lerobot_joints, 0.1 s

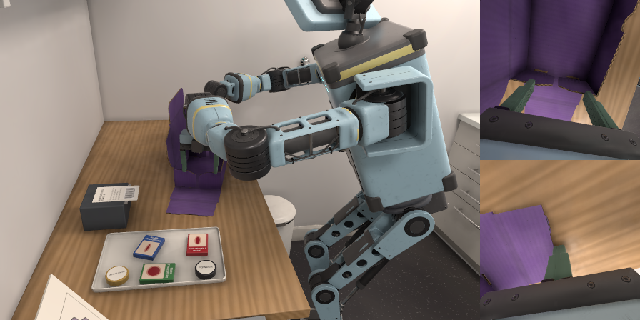R joints 87 45 -68 92 69 -92 42, 532 -280 812, 0 -1 -100, 2 -100 1, 0. L joints 102 25 -80 91 78 -93 -25, 524 101 878, 0 -1 -100, -100 -1 0, 87. Torso joints 411. Base. Camera 334 1067 1409, 6 -89 -45, -100 -9 4
{"right_j1.pos": 86.6, "right_j2.pos": 44.7, "right_j3.pos": -68.2, "right_j4.pos": 91.9, "right_j5.pos": 69.0, "right_j6.pos": -91.5, "right_j7.pos": 41.9, "right_grip.pos": 0, "left_j1.pos": 102.0, "left_j2.pos": 25.5, "left_j3.pos": -80.4, "left_j4.pos": 91.5, "left_j5.pos": 77.5, "left_j6.pos": -93.1, "left_j7.pos": -25.0, "left_grip.pos": 79, "t1.pos": 411.3, "forward.pos": 0.0, "left.pos": 0.0, "turn_left.pos": 0.0}

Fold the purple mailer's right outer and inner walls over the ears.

{"right_j1.pos": 86.7, "right_j2.pos": 45.5, "right_j3.pos": -65.1, "right_j4.pos": 92.5, "right_j5.pos": 73.9, "right_j6.pos": -90.8, "right_j7.pos": 40.3, "right_grip.pos": 0, "left_j1.pos": 100.9, "left_j2.pos": 25.4, "left_j3.pos": -81.3, "left_j4.pos": 91.0, "left_j5.pos": 76.3, "left_j6.pos": -91.8, "left_j7.pos": -25.2, "left_grip.pos": 80, "t1.pos": 410.5, "forward.pos": 0.0, "left.pos": 0.0, "turn_left.pos": 0.0}
